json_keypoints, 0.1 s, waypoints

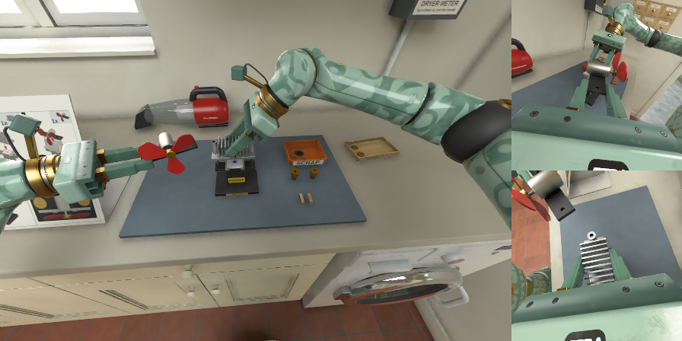R 520 21 1067, 0 66 -75, 100 0 0, 44. L 450 186 1100, 39 -91 -14, -92 -40 1, 32. Base. Head -5 46. Camera 156 -6 1352, 69 -6 -72, -8 -100 0
{"right": {"points": [519.2, -58.5, 1156.8, 487.6, 21.1, 1066.9, 551.4, 20.9, 1067.0]}, "left": {"points": [402.9, 295.4, 1116.3, 426.6, 176.1, 1099.9, 473.8, 196.7, 1099.4]}, "base": [0.0, 0.0, 0.000], "head": [-0.080, 0.802]}

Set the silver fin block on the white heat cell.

{"right": {"points": [519.0, -59.4, 1139.2, 492.1, 20.1, 1049.3, 545.9, 20.4, 1049.5]}, "left": {"points": [403.0, 295.3, 1116.2, 441.1, 182.2, 1099.9, 459.4, 190.2, 1099.8]}, "base": [0.0, -0.2, 0.000], "head": [-0.074, 0.799]}
